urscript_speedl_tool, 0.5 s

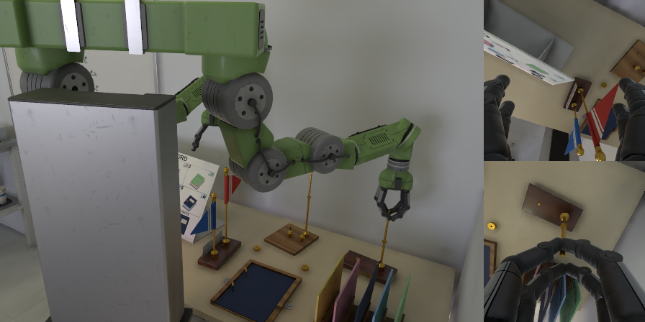R 459 575 1052, 1 100 -1, 98 -1 -22, 0, tips 18 -7 146, 18 2 144, -18 6 146, -18 -4 145. L -91 482 1363, 0 100 0, 98 0 -17, 126, tips 18 74 147, 18 -74 147, -18 -74 147, -18 74 147. Base. Camera 815, 1 36 93, 100 -2 0

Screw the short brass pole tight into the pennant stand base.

speedl(in_tool([0.008, -0.023, -0.001, 0.00, -0.01, 1.22]), a=5) # right
rq_move(255) # right
set_thumb([0.000, 0.000, 0.000]) # right
set_index([0.000, 0.000, 0.000]) # right
set_middle([0.000, 0.000, 0.000]) # right
set_ring([0.000, 0.000, 0.000]) # right
speedl(in_tool([0.000, 0.000, 0.000, 0.00, 0.00, 0.00]), a=5) # left
rq_move(0) # left
set_thumb([0.000, 0.000, 0.000]) # left
set_index([0.000, 0.000, 0.000]) # left
set_middle([0.000, 0.000, 0.000]) # left
set_ring([0.000, 0.000, 0.000]) # left
set_base([0.000, 0.000, 0.000])
